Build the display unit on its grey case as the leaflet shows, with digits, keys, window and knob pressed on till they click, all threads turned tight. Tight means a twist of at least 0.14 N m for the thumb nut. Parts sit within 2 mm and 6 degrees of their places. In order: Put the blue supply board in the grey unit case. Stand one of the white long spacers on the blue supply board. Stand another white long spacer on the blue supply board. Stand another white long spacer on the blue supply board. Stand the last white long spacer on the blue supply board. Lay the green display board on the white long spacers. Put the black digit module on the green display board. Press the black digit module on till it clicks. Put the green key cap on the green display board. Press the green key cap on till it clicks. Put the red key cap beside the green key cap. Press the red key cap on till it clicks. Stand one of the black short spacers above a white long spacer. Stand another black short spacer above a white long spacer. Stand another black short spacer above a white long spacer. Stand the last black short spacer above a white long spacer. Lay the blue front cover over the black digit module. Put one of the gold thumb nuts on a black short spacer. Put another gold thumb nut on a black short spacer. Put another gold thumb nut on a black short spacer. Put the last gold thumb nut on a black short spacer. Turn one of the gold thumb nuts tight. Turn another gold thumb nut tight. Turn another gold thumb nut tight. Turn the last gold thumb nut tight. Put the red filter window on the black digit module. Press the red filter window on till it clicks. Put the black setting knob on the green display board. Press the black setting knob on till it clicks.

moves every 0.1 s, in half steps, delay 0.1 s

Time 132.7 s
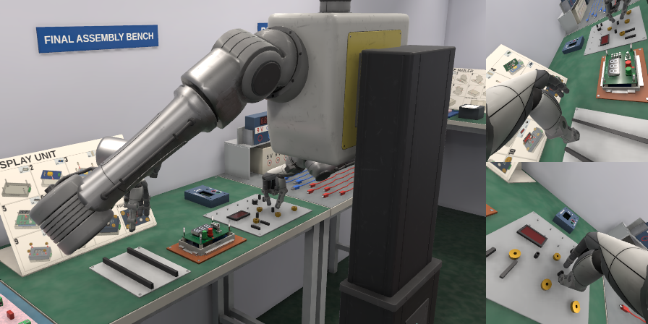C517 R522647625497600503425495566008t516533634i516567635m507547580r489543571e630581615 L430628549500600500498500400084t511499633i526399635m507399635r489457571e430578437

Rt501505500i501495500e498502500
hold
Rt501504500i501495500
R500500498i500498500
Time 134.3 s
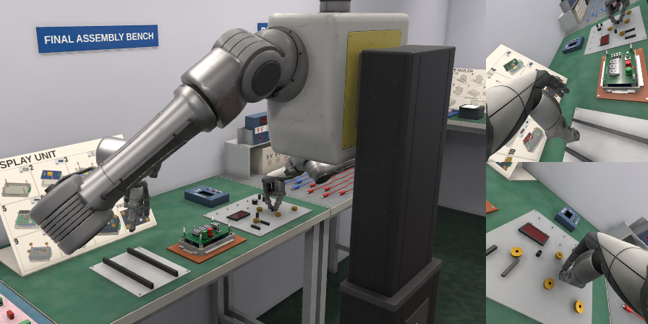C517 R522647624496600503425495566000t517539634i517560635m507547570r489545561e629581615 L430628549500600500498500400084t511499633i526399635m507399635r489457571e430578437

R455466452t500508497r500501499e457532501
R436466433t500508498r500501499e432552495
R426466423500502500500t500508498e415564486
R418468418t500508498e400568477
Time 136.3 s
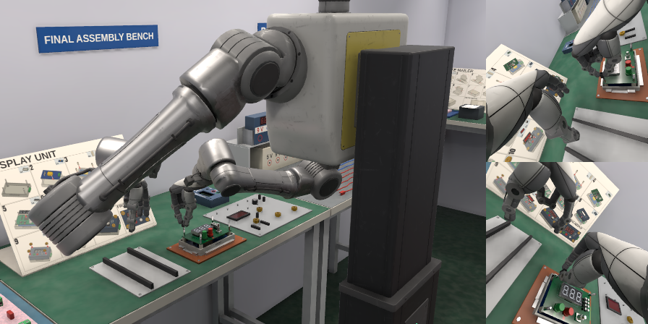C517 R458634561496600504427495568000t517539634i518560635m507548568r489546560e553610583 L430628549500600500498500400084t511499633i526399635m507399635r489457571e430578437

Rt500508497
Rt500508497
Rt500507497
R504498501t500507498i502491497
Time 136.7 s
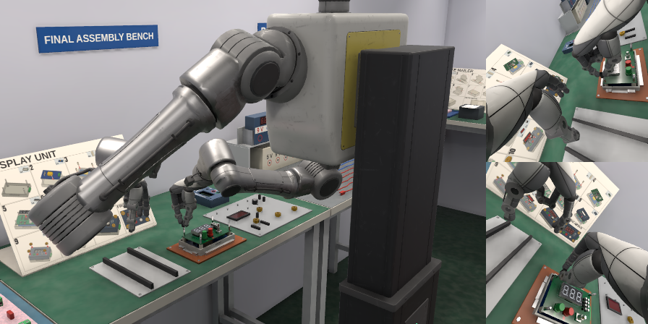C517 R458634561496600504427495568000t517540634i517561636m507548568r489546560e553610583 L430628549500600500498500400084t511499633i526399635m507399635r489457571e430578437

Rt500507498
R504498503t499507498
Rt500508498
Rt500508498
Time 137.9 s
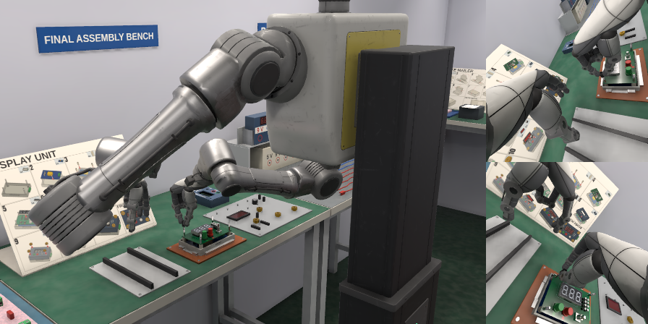C517 R458634562496600503427495568000t517540634i518560635m507548568r489546560e553610583 L430628549500600500498500400084t511499633i526399635m507399635r489457571e430578437

Rt500508498
R504500499t500508498
R504502499t500508497
R502506498t500508497
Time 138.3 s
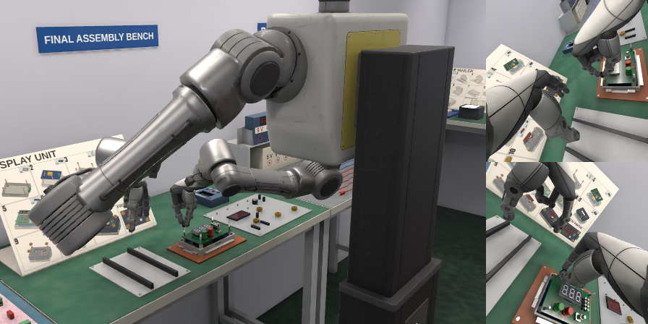C517 R458634561496600503427495568000t517540634i518560635m507548568r489546560e553610583 L430628549500600500498500400084t511499633i526399635m507399635r489457571e430578437

R502508500t500508497
R502510500t500508498
R504510501t500508498
R504510501t500508498
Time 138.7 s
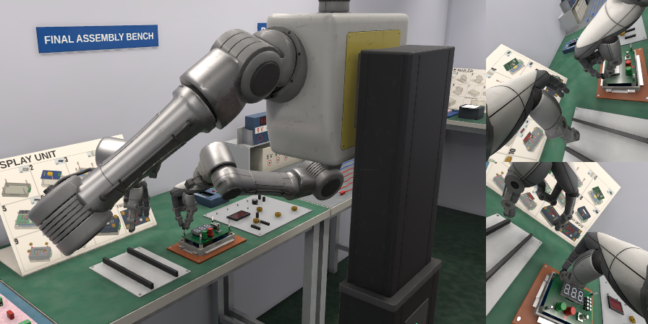C517 R458636561496600504427495568000t517539634i518560635m507548568r489546560e554610583 L430628549500600500498500400084t511499633i526399635m507399635r489457571e430578437

R502510500t500508497
R502510500t500508497
R502508498t500508497
R502508500t500508498
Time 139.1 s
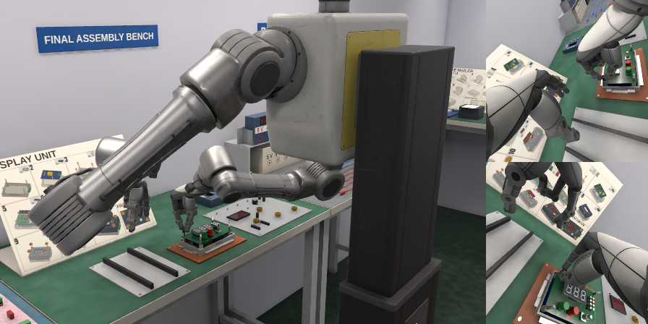C517 R458638561496600504427495568000t517540634i518560635m507548568r489546560e555610583 L430628549500600500498500400084t511499633i526399635m507399635r489457571e430578437

R502510500t500508498i500493498
R504510501t500508498
R504508499t500508498
Rt500508497i501492497
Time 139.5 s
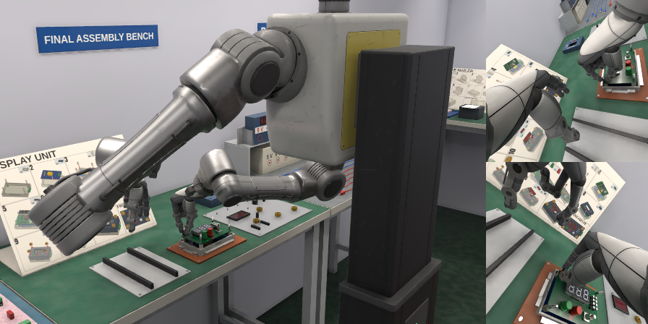C517 R458641561496600504427495568000t517540634i517561636m507548568r489546560e555611583 L430628549500600500498500400084t511499633i526399635m507399635r489457571e430578437

R502500500t500508497
Rt500507497
Rt500508498
Rt500504499i501496499
Rt500501500i500501500
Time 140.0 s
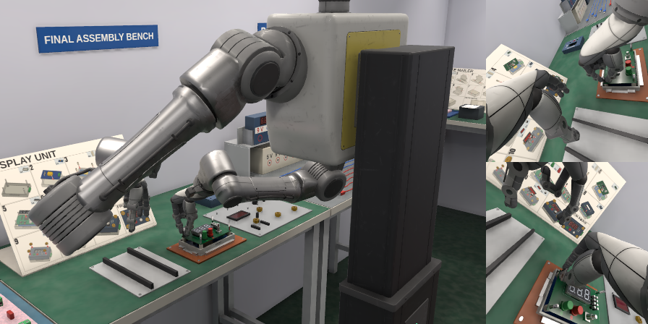C517 R458641561496600503427495568000t517540634i517561635m507548568r489546560e556611583 L430628549500600500498500400084t511499633i526399635m507399635r489457571e430578437

Rt500500499
Rt500499500
Rt500499500i500501500
Rt500499500
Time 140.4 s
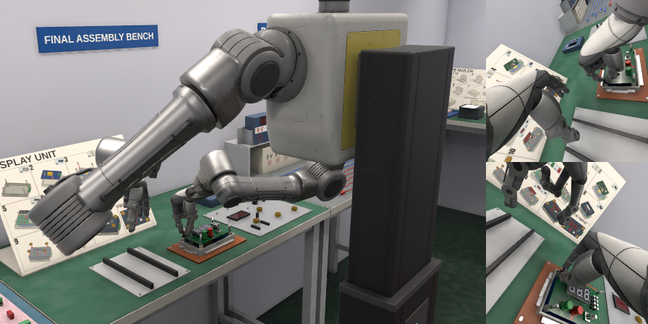C517 R458641561496600503427495568001t517538634i517562635m507548568r489546560e556611583 L430628549500600500498500400084t511499633i526399635m507399635r489457571e430578437

Rt500499500i500502500
hold
R502488500t499496500i499504500m500499505r500498505
R502472500
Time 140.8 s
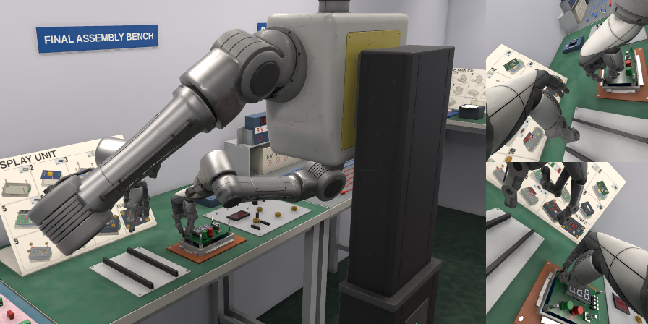C517 R458641561496600503427495568003t516537634i517564635m507548568r489546560e556611583 L430628549500600500498500400084t511499633i526399635m507399635r489457571e430578437

R506460503m500499508r500499506e488494510
R513456510500498500500r500499506
R530464527500490500500m499501504r500499505
R552478551500482500500m499500502r500499504
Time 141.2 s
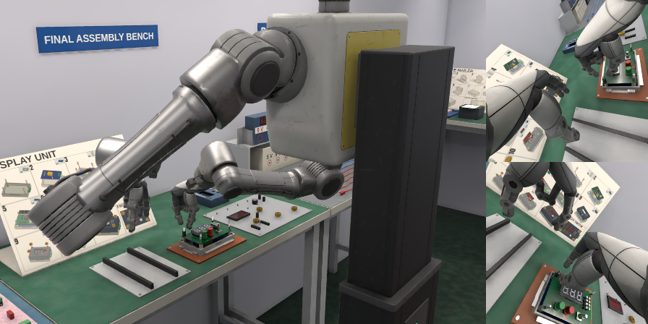C517 R459634562496600503427495568007t516534634i517568635m507547576r489544568e555610584 L430628549500600500498500400084t511499633i526399635m507399635r489457571e430578437

R577490576500474500500m500500502e590484590 L504498501
R594498595500468500500m500500502r500500501e619466611
R603504602500464500500m500500502e641448617
R606510605500462500500m500500502e650426612
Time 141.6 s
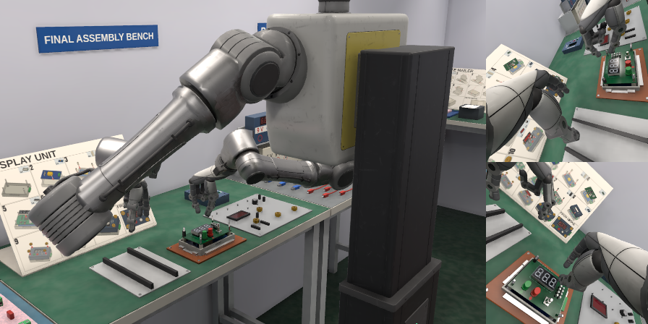C517 R473632576495600503416494554007t516534634i517568635m507547578r489543571e572607601 L430628549500600500498500400084t511499633i526399635m507399635r489457571e430578437

R605514603500464500500e649408602
R602516604500464500500
R599518598500466500500
R591520588498468500500
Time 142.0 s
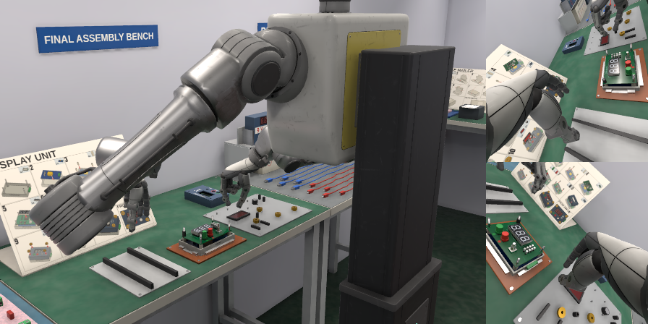C517 R496635600495600502404494527007t516534634i517568635m507547580r489543571e610583625 L430628549500600500498500400084t511499633i526399635m507399635r489457571e430578436

R571522571500476500500
R545522546500484500500
R522516524500492500500
R509508508
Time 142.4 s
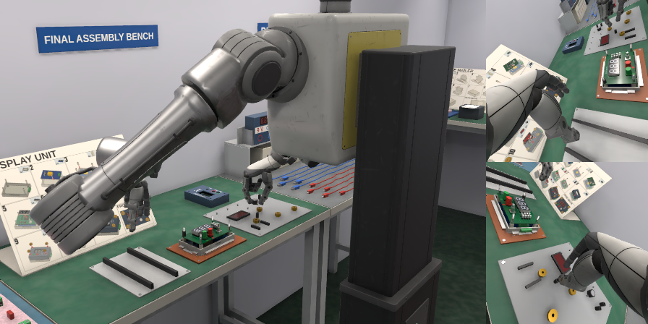C517 R509639612494600501401494512007t516534634i517568635m507547580r489543571e620571630 L431628549500600500498500400084t511499633i526399635m507399635r489457571e430578436

hold
hold
hold
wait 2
R499498496
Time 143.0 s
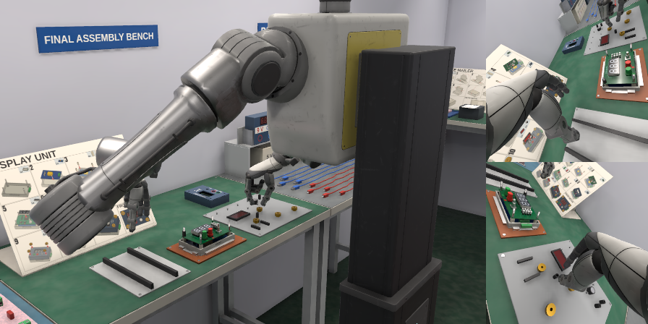C517 R510640614495600501401495511007t516534634i517568635m507547580r489543571e621569630 L430628549500600500498500400084t511499633i526399635m507399635r489457571e430578436

hold
hold
hold
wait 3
R502508498
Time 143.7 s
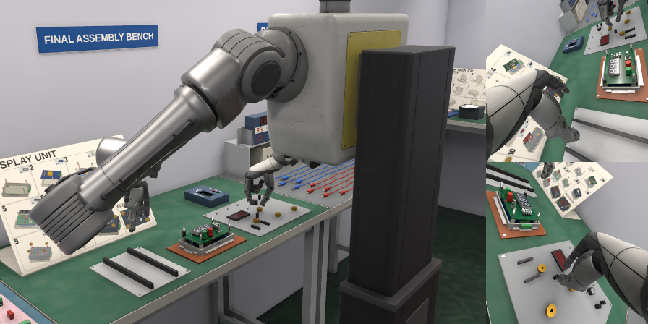C517 R509640613495600501401495511007t516534634i517568635m507547580r489543571e620570630 L430628549500600500498500400084t511499633i526399635m507399635r489457571e430578436

R502520498
R502532498
R500536500
R500532500
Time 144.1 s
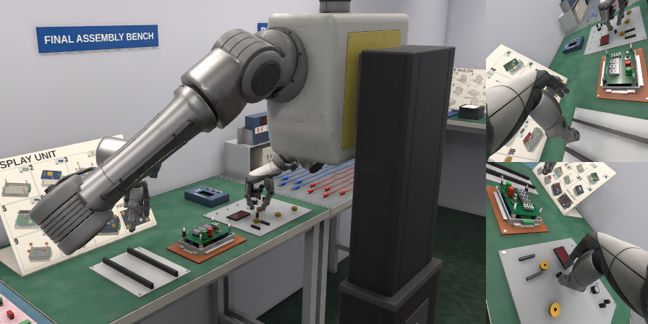C517 R510645613495600501401495511007t516534634i517568635m507547580r489543571e620572628 L430628549500600500498500400084t511499633i526399635m507399635r489457571e430578436

R502522498i500498500
R503510496t500503501i500495500
hold
Rt501504500i501495500
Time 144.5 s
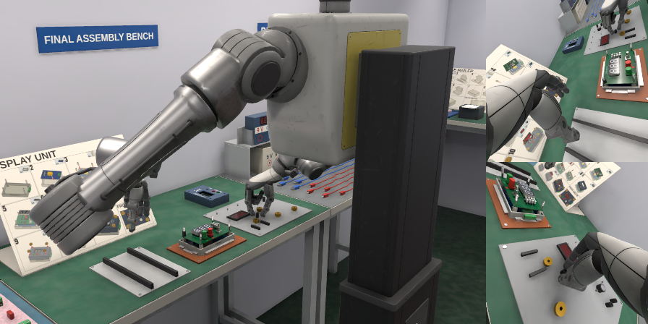C517 R510649613495600501401495511005t516535634i517564636m507547580r489543571e620575626 L430628549500600500498500400084t511499633i526399635m507399635r489457571e430578436

R500498500t500503500i500498500
Rt501505498i501495498m500500499r500500499
Rt501509497i502491497m500500496r500500497
Rt501509497r500500497
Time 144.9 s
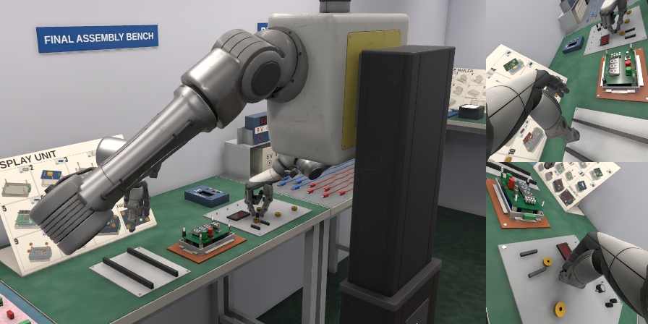C517 R509649613495600501401495511000t517538634i517561635m507547580r489543571e620575626 L430628549500600500498500400084t511499633i526399635m507399635r489457571e430578436

Rt501508498i501493498m500500496r500500497
Rt500507498m500500497r500500497
Rt500507498m500500497r500500497
Rt501507498m500500497r500500497
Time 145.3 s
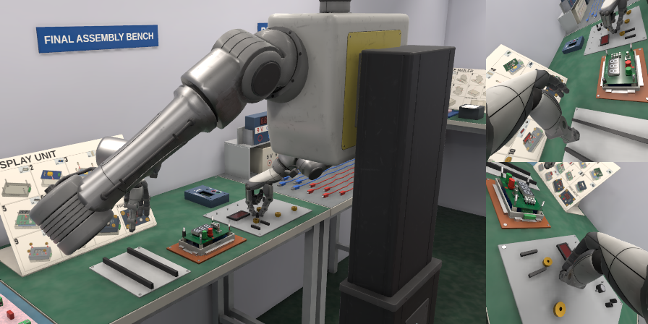C517 R510649613495600501401495511000t517539634i518560635m507547575r489543567e620575626 L430628549500600500498500400084t511499633i526399635m507399635r489457571e430578436

hold
R500496498t501507498m500500497r500501497
R499486496e492488513
R496474489t501507498m500500497r500501498e491488515
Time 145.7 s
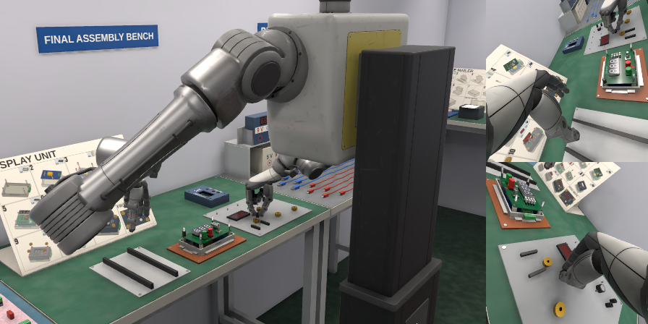C517 R509649613495600501401495511000t517539634i518560635m507547571r489544563e620575626 L430628549500600500498500400084t511499633i526399635m507399635r489457571e430578436

R483466469500502500500e483506505
R468460446500504500500t501507498m500501498r500501498
R456460426500508500500
R448460412500510500500
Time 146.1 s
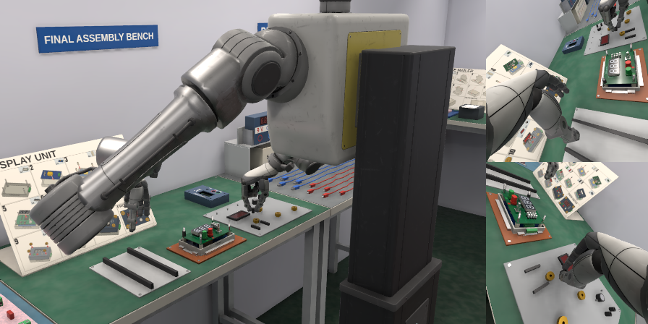C517 R505642606495600501401495513000t517539634i518560635m507548569r489545561e617576627 L430628549500600500498500400084t511499633i526399635m507399635r489457571e430578436

R441464403500510500500t501507498r500501500
R441466401500508498500
R441470401500510500500e402570453
R441470401500510500500
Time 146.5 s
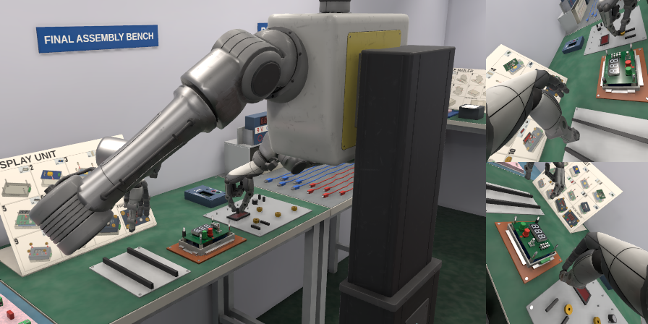C517 R493635586495600501402495520000t517539634i518560635m507548568r489546560e602591620 L430628549500600500498500400084t511499633i526399635m507399635r489457571e430578437

R441474403500510500500
R441476401500510500500
R443484401500510500500e397544424
R445488406500508500500
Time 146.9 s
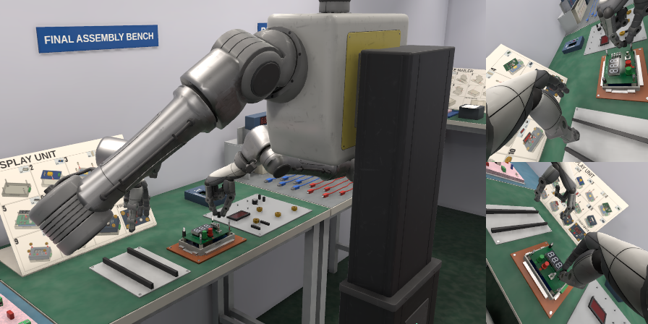C517 R480630566495600501404495528000t517539634i518560635m507548568r489546561e581604606 L430628549500600500498500400084t511499633i526399635m507399635r489457571e430578437

R452498421500508500500
R465508440500506500500
R482520465
R494526487
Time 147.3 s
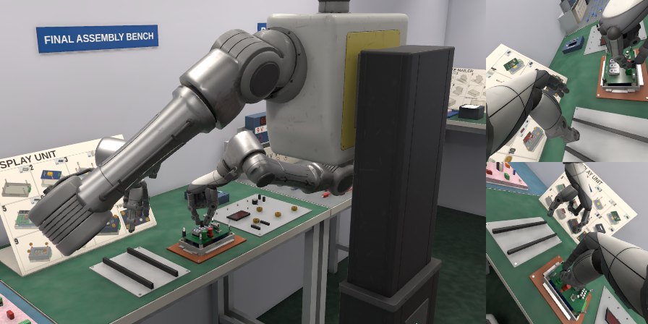C517 R471630551496600502406495533000t517539634i518560635m507548568r489546561e565610592 L430628549500600500498500400084t511499633i526399635m507399635r489457571e430578437

R500518498500500502500
hold
hold
hold
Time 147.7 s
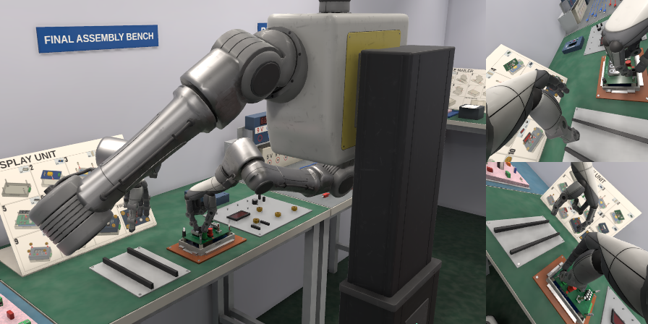C517 R470634550495600502406495533000t517539634i518560635m507548568r489546561e566611590 L430628549500600500498500400084t511499633i526399635m507399635r489457571e430578437

hold
hold
R506498501
hold
hold
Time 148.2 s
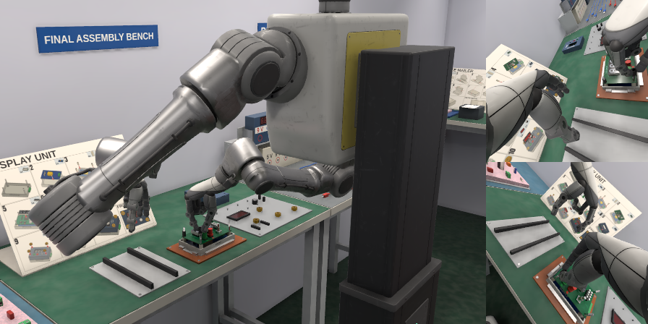C517 R470634550495600502406495533000t517539634i518560635m507548568r489546561e566611590 L430628549500600500498500400084t511499633i526399635m507399635r489457571e430578436

R502500500
hold
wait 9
R502502502
R502506502
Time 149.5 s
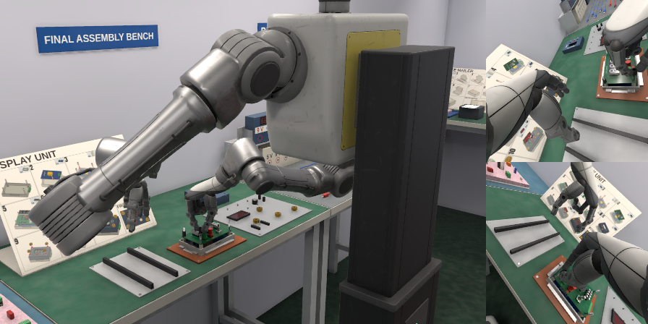C517 R471634550495600502406495533000t517539634i518560635m507548568r489546561e566611590 L430628549500600500498500400084t511499633i526399635m507399635r489457571e430578436

R502510500e499498506
R504510501
R504510501
R504510501
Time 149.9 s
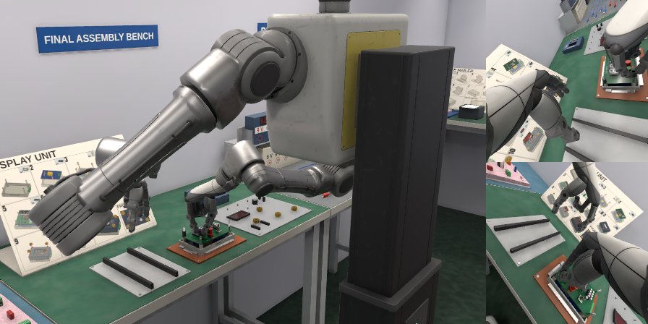C517 R470636551495600502406495533000t517539634i518560635m507548568r489546561e566610591 L430628549500600500498500400084t511499633i526399635m507399635r489457571e430578436

R502510500
R502510500
R502510500
R504510501
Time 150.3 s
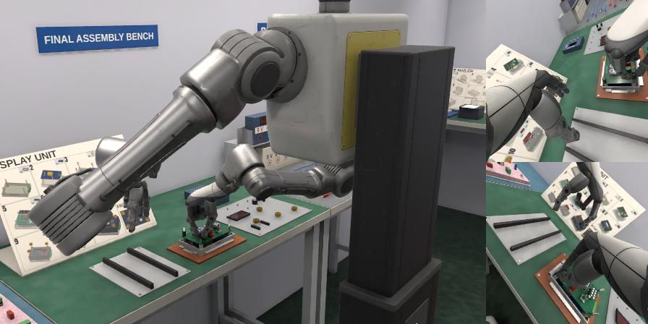C517 R470638551495600502406495533000t517539634i518560635m507548568r489546561e567611590 L430628549500600500498500400084t511499633i526399635m507399635r489457571e430578436

R502510500
R502508500
R502506500
hold
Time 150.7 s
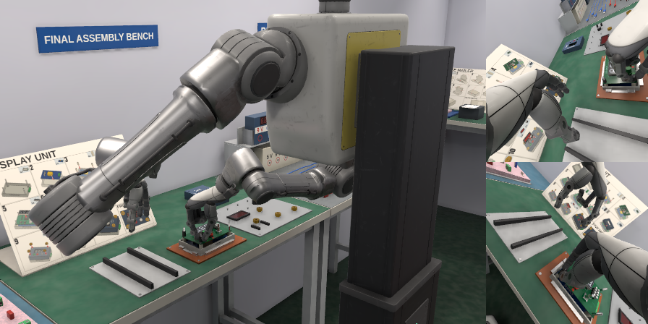C517 R470640551495600502406495533000t517539634i518560635m507548568r489546561e568611590 L430628549500600500498500400084t511499633i526399635m507399635r489457571e430578436

hold
hold
Rt500503499i500496499
Rt500501500i500499500
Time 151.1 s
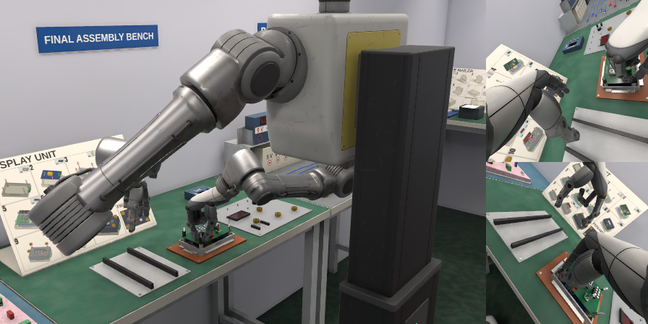C517 R471641551495600502406495533000t517539634i518561635m507548568r489546561e568611590 L430628549500600500498500400084t511499633i526399635m507399635r489457571e430578436

Rt500499500i500501500
hold
Rt500499500i500501500
Rt500499500i500501500
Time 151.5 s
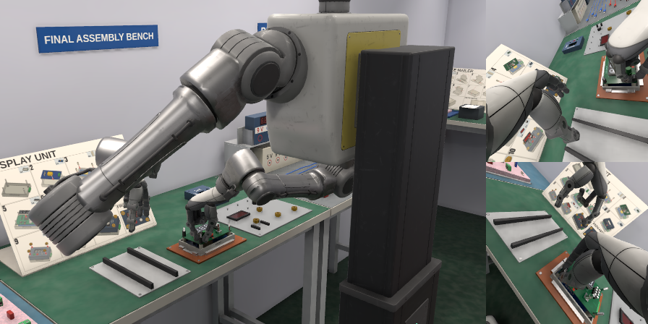C517 R471641551495600502406495533001t516538634i517562636m507548568r489546561e568611590 L430628549500600500498500400084t511499633i526399635m507399635r489457571e430578437

Rt500499500i500502500
hold
Ri500502500m500500502r500499504
Rt500499500i499502500m500499508r500498507
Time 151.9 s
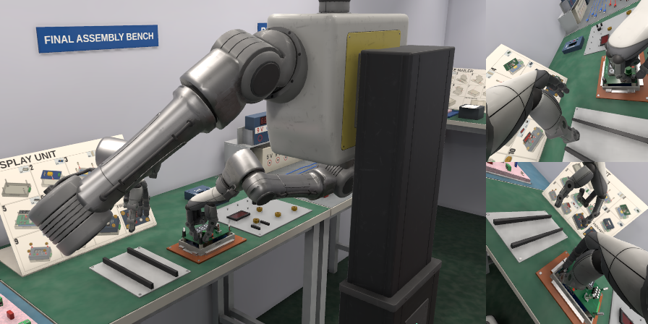C517 R471641551495600502406495533003t516537634i518564635m507548568r489546561e568611590 L430628549500600500498500400084t511499633i526399635m507399635r489457571e430578437

R502490500t500497500i499504500m500500506r500497507
R502476500i499503500m500500503r500499506
R504464503m499500502
R509460510r500500502e489492514
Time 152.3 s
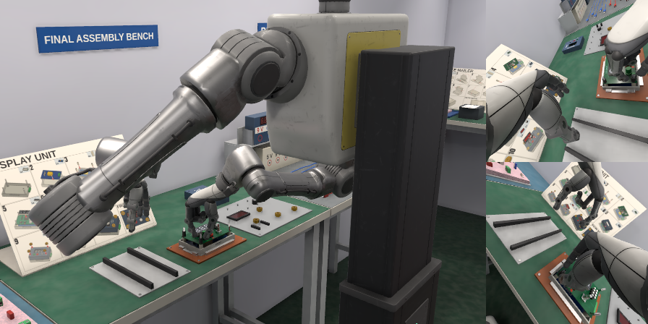C517 R470638551495600502406495533007t516534634i517567635m507548575r489543569e568611590 L430628549500600500498500400084t511499633i526399635m507399635r489457571e430578437

R517466529500496500500m500500502r500500501
R527476555500494500500m500500502r500500501
R541486584500490500500m500500502
R551492606500488500500m500500502e578456594
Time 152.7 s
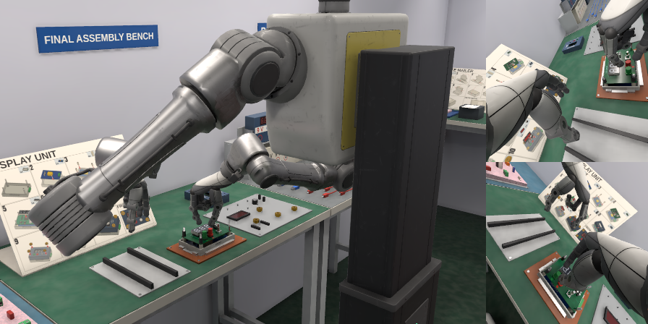C517 R474632559495600502405495530008t516534634i517568636m507547577r489544571e570609596 L430628549500600500498500400084t511499633i526399635m507399635r489457571e430578437

R559498619500486500500m500500502e592440603
R559500623500486500500m500500502e597426599
R560504626500486500500e600416592
R559504623500486500500
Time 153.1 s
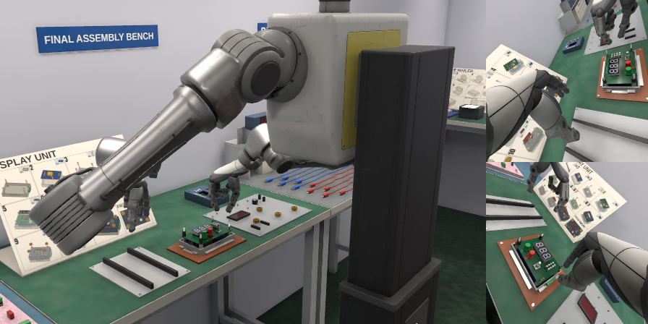C517 R487632586495600501402495519007t516534634i517568636m507547580r489544571e593593620 L430628549500600500498500400084t511499633i526399635m507399635r489457571e430578436

R561506624500486500500
R559506623500486500500
R558510625500486500500
R559510623500486500500e557390548
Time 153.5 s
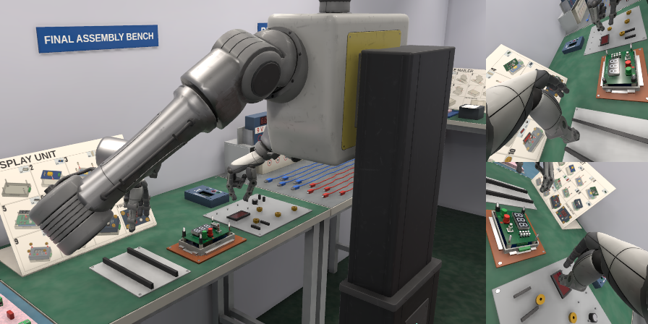C517 R497633609495600501401495510008t516534634i517568636m507547580r489544571e607578630 L430628549500600500498500400084t511499633i526399635m507399635r489457571e430578436

R559510623500486500500e543390544
R557512621500486500500e528394539
R554514614500486500500
R548514601500488500500
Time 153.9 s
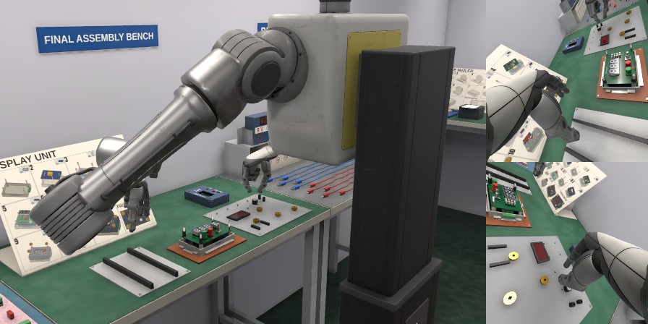C517 R509636634495600500400495499008t516534634i517568636m507547580r489544571e617555639 L430628549500600500498500400084t511499633i526399635m507399635r489457571e430578436

R538514577500492500500
R524514549500496500500
R512510524
R505504507502498500500
